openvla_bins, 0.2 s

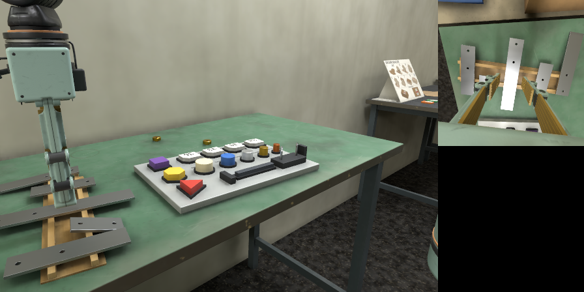R -286 71 560, 0 95 31, -47 -27 84, 66. Base. Camera 1153, 0 -95 -31

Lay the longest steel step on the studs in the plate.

128 135 131 128 128 128 86 128 128 128
